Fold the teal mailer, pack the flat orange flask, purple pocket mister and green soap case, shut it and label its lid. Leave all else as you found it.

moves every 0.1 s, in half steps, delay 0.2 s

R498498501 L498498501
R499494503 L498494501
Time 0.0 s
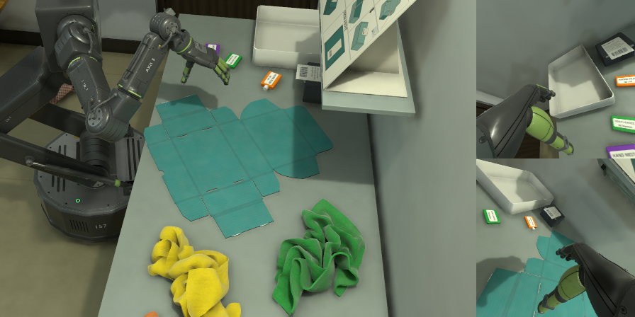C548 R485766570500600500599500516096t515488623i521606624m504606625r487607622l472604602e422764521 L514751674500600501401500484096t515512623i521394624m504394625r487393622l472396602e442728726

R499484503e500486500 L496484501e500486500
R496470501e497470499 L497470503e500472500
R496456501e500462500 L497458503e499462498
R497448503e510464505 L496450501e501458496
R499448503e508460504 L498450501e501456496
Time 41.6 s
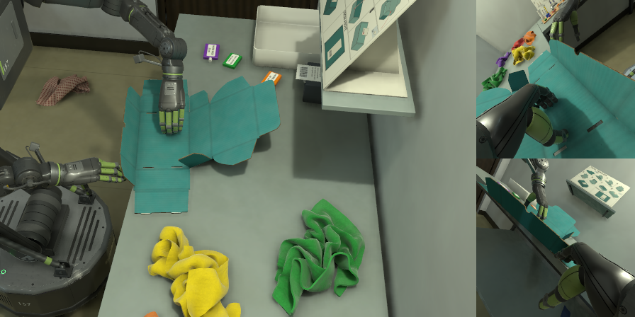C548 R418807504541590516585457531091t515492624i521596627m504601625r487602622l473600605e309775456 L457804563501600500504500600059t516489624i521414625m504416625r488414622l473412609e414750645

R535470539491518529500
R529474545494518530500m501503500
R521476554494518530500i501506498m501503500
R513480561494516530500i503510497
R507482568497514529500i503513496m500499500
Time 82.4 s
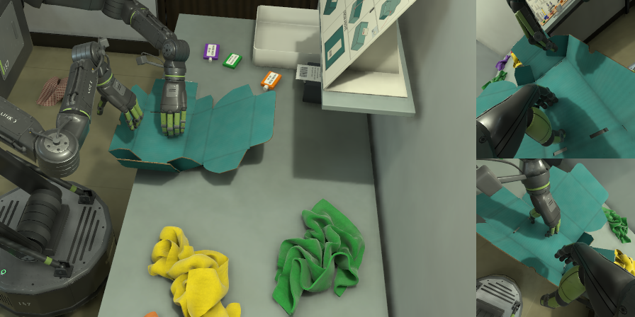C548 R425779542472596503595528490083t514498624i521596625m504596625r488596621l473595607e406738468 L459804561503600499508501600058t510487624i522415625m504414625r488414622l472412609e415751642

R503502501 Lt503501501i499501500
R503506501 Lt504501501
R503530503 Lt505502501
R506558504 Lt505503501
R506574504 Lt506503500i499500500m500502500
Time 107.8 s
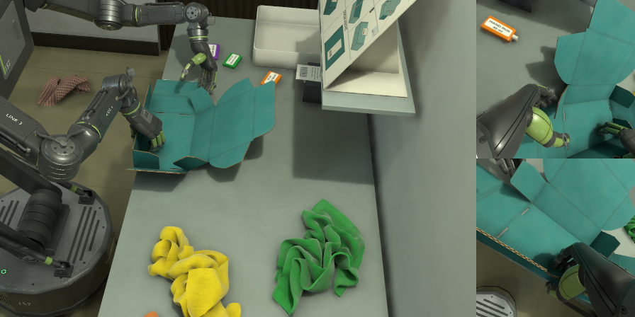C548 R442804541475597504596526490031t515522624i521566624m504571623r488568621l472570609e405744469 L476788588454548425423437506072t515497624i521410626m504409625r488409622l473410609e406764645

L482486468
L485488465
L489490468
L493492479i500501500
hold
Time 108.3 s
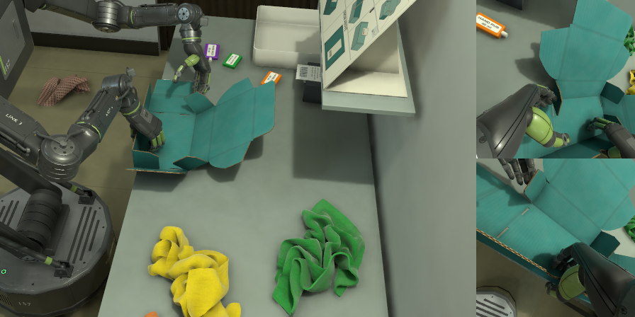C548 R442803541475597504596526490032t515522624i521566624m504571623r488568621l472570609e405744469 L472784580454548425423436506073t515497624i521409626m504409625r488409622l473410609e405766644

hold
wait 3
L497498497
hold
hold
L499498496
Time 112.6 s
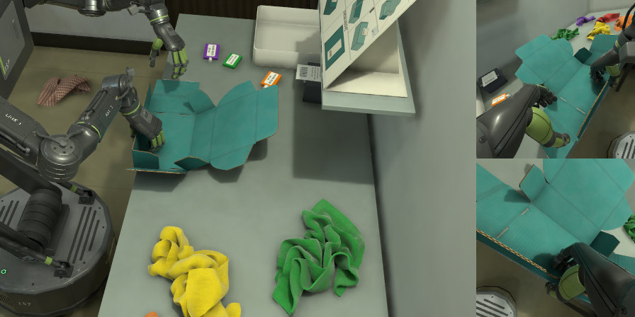C548 R442803541475597504596526490032t515521624i521566624m504571623r488568621l472570609e405744469 L453779595482595474419501559073t515497624i521409626m504409625r488409622l473410609e389765664

L458514508507528459500e439494545
L441522519502522459500e408484564
L435524525496510470500e401468567
L439522526490500484500
L444524526488496489500
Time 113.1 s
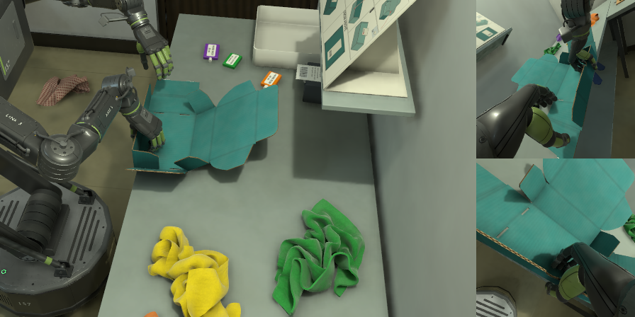C548 R442803541475597504596525490032t515521624i521566624m504571623r488568621l472570609e405744469 L443783598514597482441523577073t515497624i521409626m504409625r488409622l473410609e374764675

L445530519488492489500
L445538507487486488500
L444544498487480488500
L443552495487474488500
L442566486485464486500e349582415
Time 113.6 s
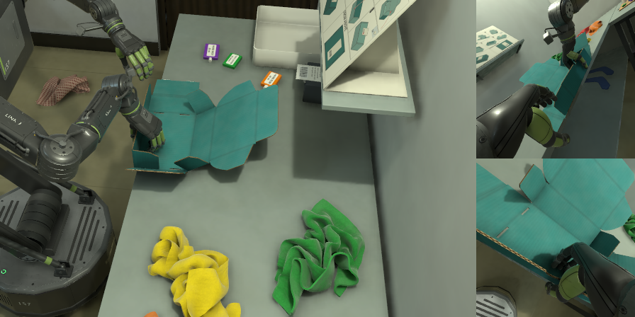C548 R442803541475597504596526490032t515521624i521566624m504571623r488568621l472570609e405744469 L428791603529592473439539568073t515497624i521409626m504409625r488409622l473410609e349755685

L447568481486462486500e351574391
L467540484494476489500e410538426
R492518496 Le472510474
hold
hold
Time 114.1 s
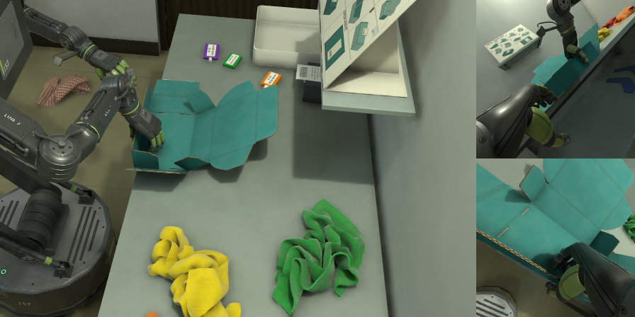C548 R441803541475597504596525490033t515521624i521567624m504572624r488568621l472570609e405744469 L417804600546585474429553546073t515497624i521409626m504409625r488409622l473410609e315771666

L501500497
Lt500501500i500499500m500499500r500499500l500496499
L515508495t500511500i500490500m500490500r500490500l500491496
L539518490m500490500l499490496
L552516492501498504500r500493500
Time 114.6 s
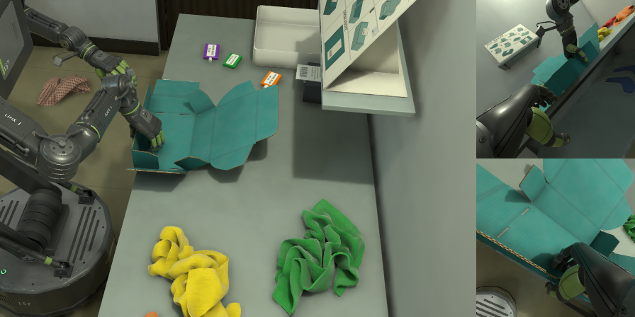C548 R441803541475597504596525490033t515521624i521567624m504572624r488568621l472570609e405744469 L417805600546585474429553546075t515498624i521408626m504408625r487408622l473408608e315771665

L554504496503496508500
L552494497506494511500
L550488493509492514500
L548486487511488519500
L547484477512486523500m500499500
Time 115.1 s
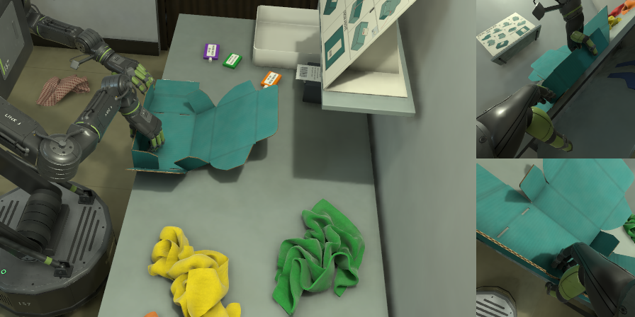C548 R441803541475597504596525490033t515521624i521567624m504572624r488568621l472570609e405744469 L430807598541588478424547545094t515508624i521399626m504399625r487399622l472399604e328780662

L541482466514486527500
L532482459514486529500i500498499
L522484454514490529500
L515484452512494528500i500497499
L505484449511498526500i500497499
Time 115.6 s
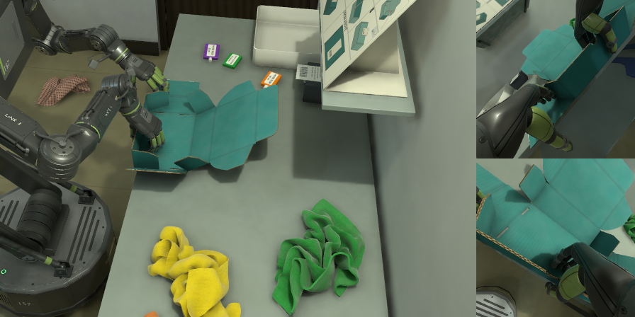C548 R441803541475597504596525490032t515521624i521566624m504571624r488568621l472570609e405744469 L440803591521598493411522539093t515508624i521401626m504399625r487399622l472399604e351792648

L497486450511500524500i501497500
L487488452511502524500
L480488454511506524500
L482490468509506518500
L491494486i500501500
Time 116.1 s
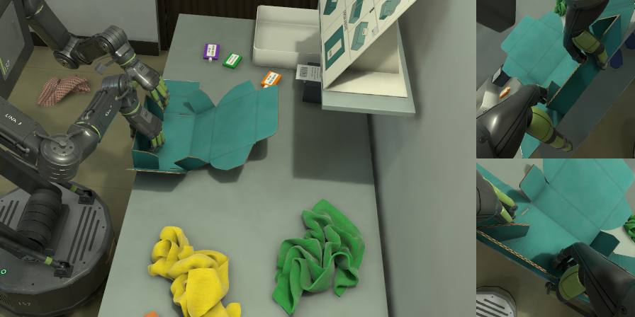C548 R442803541475597504596526490032t515521624i521566624m504571624r488568621l472570609e405744469 L439799578497600503408496540095t515508624i521397625m504399625r487399622l472399604e373793632

L503502508499498496500
L513506525493496486500i500501500
L515510537491496480500
L512510540490496478500
L506510542491498480500i500501500
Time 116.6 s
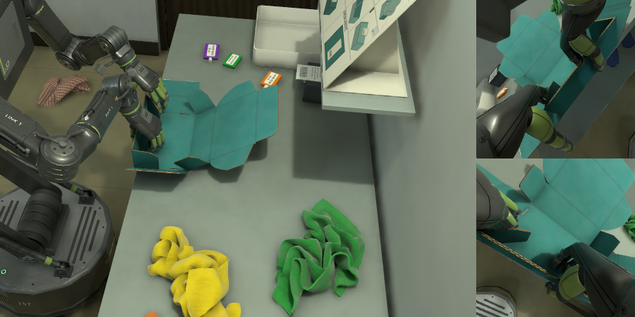C548 R442803541475597504596526490032t515521624i521566624m504571623r488568621l472570609e405744469 L440799579498600502408497540095t515508624i521398625m504399625r487399622l472399604e375793630

L500510542493502479500
L494510542492504477500
L489510540489504476500
L484512538489506476500
L477514536489510476500
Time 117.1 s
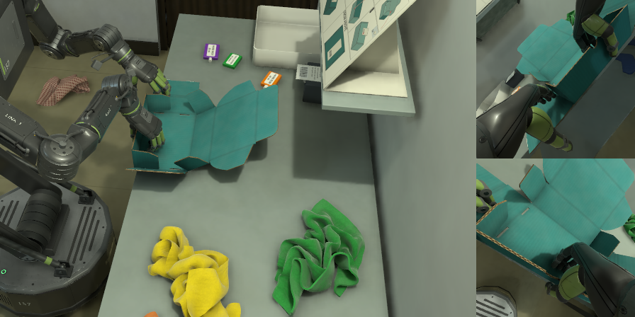C548 R442803541475597504596526490032t515521624i521566624m504571624r488568621l472570609e405744469 L441802590518598494410519539094t515508624i521399625m504399625r487399622l472399604e359793644

L480510526491508482500
L491502512497504491500
hold
Rt500500501
hold
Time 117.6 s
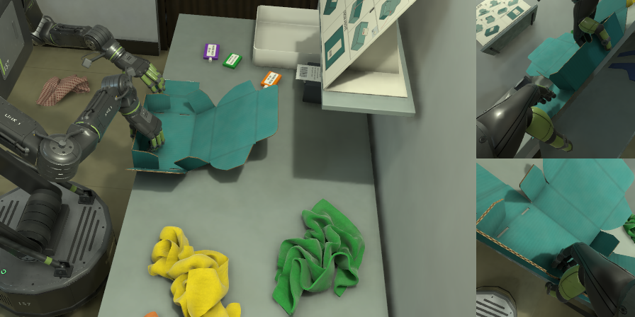C548 R441803541475597504596525490033t515521624i521567624m504571624r488568621l472570609e405744469 L437804597533593486417536543094t515508624i521399625m504399625r487399622l472399604e341788655

hold
Rt500501500
L502500499
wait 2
L501494502t500498500i500501500m500501500l500499500
L503470527t500489500i500505500m500510500r500510500l501508503e507484525
L511444549501506502500i500505500e527462558
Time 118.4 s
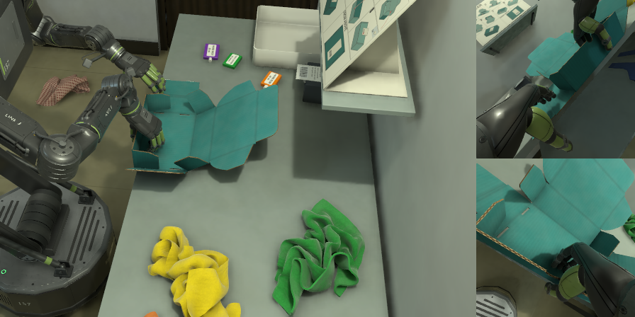C548 R441803541475597504596525490033t515521625i521567624m504571624r488568621l472570609e405744469 L437805597533593486417535543094t515508624i521399625m504399625r487399622l472399604e341788655

L539436550505522509500t500496500i500505500m500505500r500503499l500505502e581434584
L570438541512536515500t500498500i500505500m500502500r500502500e627420576
L589442536512540521500t500496500i500502500e641430539
L590446527507536527500t500498500i500502500r500502500e637448503
L574460510497516533500m500501500
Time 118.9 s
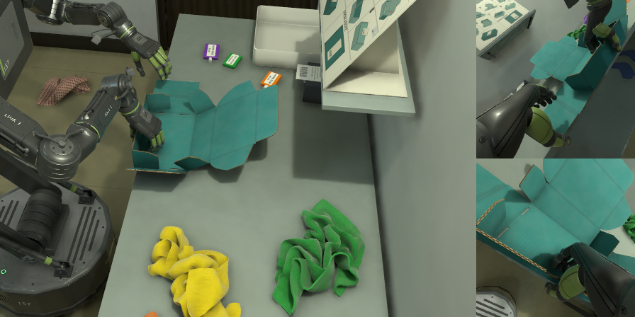C548 R441803541475597504596525490034t515521625i521567624m504572624r488568621l472570609e405744469 L445792607525596486422528556076t515499625i521407625m504408625r487406622l473410609e357775671

L556476495488490538500t500501500
L542490487485474541500i500501500
L535498485484470540500
L531502487484468540500
L530502487484466540500
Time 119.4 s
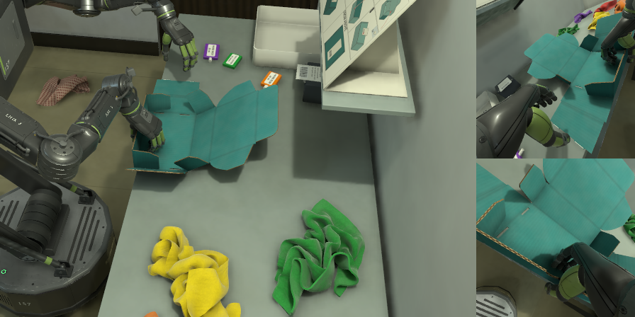C548 R442803541475597504596526490033t515521625i521566624m504571623r488568621l472570609e405744469 L462784610492597479421506561073t515497625i521409625m504409625r487409622l473410609e386767666

L530502487484466540500
L530502487484468540500
L529502486484468540500
L529502486484468540500
L528504488486468539500
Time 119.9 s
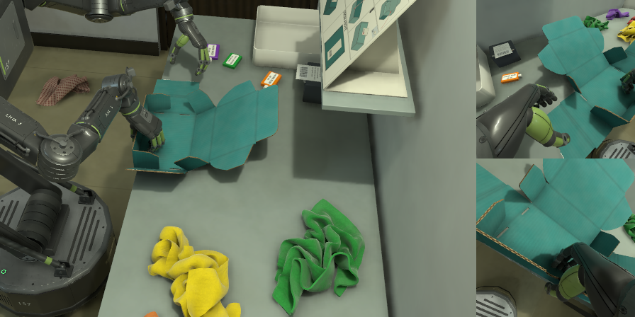C548 R442803541475597504596526490033t515521625i521566624m504571623r488568621l472570609e405744469 L470784606465584458409480535072t515497624i521409625m504409625r487409622l473410609e397765656

L528504488487468541500
L527506486485468541500
L528508484484468540500
L522520473488476527500
L517532458495486515500
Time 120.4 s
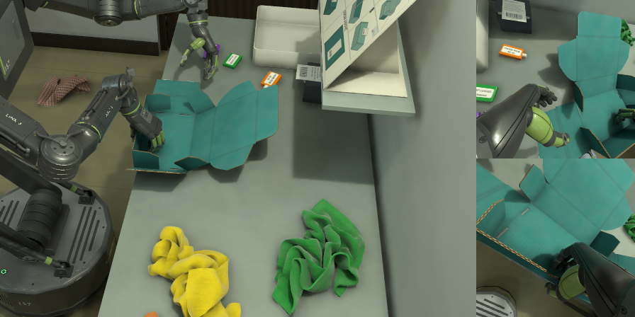C548 R442803541475597504596526490033t515521625i521566624m504571623r488568621l472570609e405744469 L478785602453559434416448513072t515497624i521409625m504409625r487409622l473410609e406762648

L509534454498494507500
L504524458
L489504470
L474484480
L468474482
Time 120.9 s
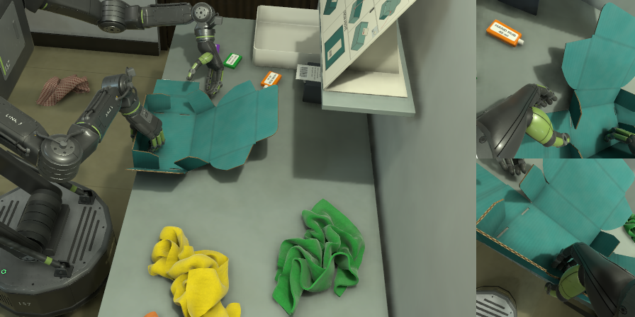C548 R442803541475597504596526490033t515521625i521566624m504571623r488568621l472570609e405744469 L482791592454547425423436507072t515497624i521409625m504409625r487409622l473410609e410763639

L469474479
L473476471
L475480466
L482486460
L487492458
